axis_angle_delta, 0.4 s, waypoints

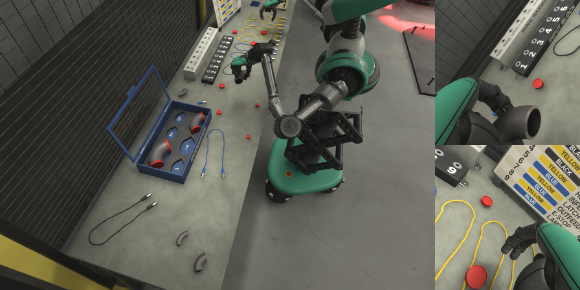R 469 -544 113, 0 0 -100, 100 -10 0, 52, tips 15 13 124, 24 80 126, 6 80 126, -10 40 66, -21 39 60. L 470 174 196, 1 1 -100, -91 41 0, 34, tips 15 -22 124, 22 -71 125, 6 -71 126, -10 -43 56, -22 -42 51. Base. Camera 271 1190 1020, 18 -57 -80, -95 -30 0

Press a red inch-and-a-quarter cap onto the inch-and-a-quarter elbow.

right position: 0.5 0.5 -6.0; gripper: 5.2; thumb: 0.0 -0.1 0.0; index: 0.1 0.1 0.0; middle: 0.0 0.0 0.0; ring: 0.0 0.0 0.0; little: 0.0 0.0 0.0
left position: 0.0 -0.1 0.1; gripper: 1.9; thumb: 0.4 -3.8 -1.4; index: -0.2 2.1 -0.6; middle: 0.0 1.9 -0.7; ring: 0.0 0.0 0.0; little: 0.1 0.0 0.0
base: 0.0 0.0 0.0
